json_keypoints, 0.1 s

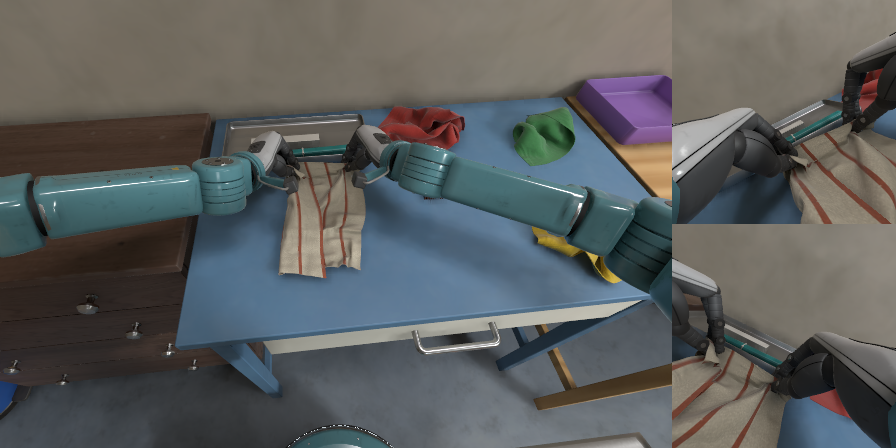R 650 -83 809, 32 38 -87, 94 0 35, 0, tips 15 41 125, 23 51 126, 4 47 125. L 650 35 808, 32 -37 -87, -94 0 -34, 0, tips 15 -41 124, 23 -50 126, 4 -46 125. Base. Head -6 54. Camera 179 -7 1261, 58 -6 -81, -10 -99 0
{"right": {"points": [612.0, -127.8, 913.2, 640.9, -82.6, 805.4, 659.7, -82.5, 812.3], "thumb": [15.0, 41.3, 125.1], "index": [23.3, 51.0, 125.9], "middle": [3.9, 46.7, 125.2]}, "left": {"points": [611.9, 80.4, 912.8, 640.5, 35.5, 804.9, 659.3, 35.4, 811.7], "thumb": [14.9, -41.3, 124.2], "index": [23.3, -50.0, 125.6], "middle": [3.9, -46.3, 124.6]}, "base": [0.0, 0.0, 0.000], "head": [-0.100, 0.948]}

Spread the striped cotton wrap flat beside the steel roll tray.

{"right": {"points": [612.0, -128.0, 913.2, 640.9, -82.8, 805.4, 659.7, -82.7, 812.3], "thumb": [16.9, 60.4, 117.8], "index": [19.5, 39.4, 120.9], "middle": [5.0, 41.5, 122.0]}, "left": {"points": [610.8, 81.1, 915.5, 632.1, 36.2, 804.8, 665.6, 36.1, 817.1], "thumb": [14.9, -28.8, 124.2], "index": [22.0, -62.6, 125.6], "middle": [3.8, -63.0, 125.1]}, "base": [0.1, 0.0, 0.000]}
